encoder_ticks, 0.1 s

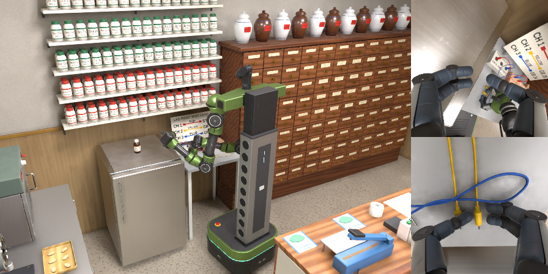R joints -52 17 86 144 82 60, 458 159 -1, 4 1 -100, -99 16 -4, 20, tips 0 -19 129, 12 18 130, -12 18 130. L joints 45 5 125 81 -100 100, 495 359 214, 65 -24 -73, 26 -83 50, 21, tips 0 20 130, 12 -18 130, -12 -18 131. Torso joints 500. Base. Camera -1659 1605 1385, 73 -54 -41, -60 -80 0
1451,2246,3031,3682,2977,2734,20,0,-19,129,12,18,130,-12,18,130,2555,2100,3475,2964,909,3182,21,0,20,130,12,-18,130,-12,-18,131,500,0,0,2048

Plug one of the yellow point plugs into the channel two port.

1451,2244,3025,3683,2972,2737,12,0,-15,130,12,14,131,-12,13,131,2555,2100,3475,2964,909,3183,20,0,20,130,12,-19,131,-12,-18,131,500,0,0,2048
